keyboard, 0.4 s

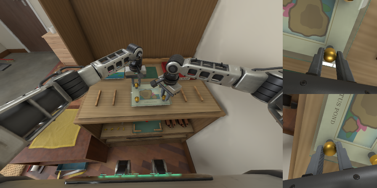R 131 422 323, 0 100 0, -56 0 83, 25. L -31 422 422, 0 100 0, -99 0 -11, 25. Base. Camera 1274, 0 78 63, 100 0 0

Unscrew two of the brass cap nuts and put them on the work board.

R> q51 x6 L> q51 x6
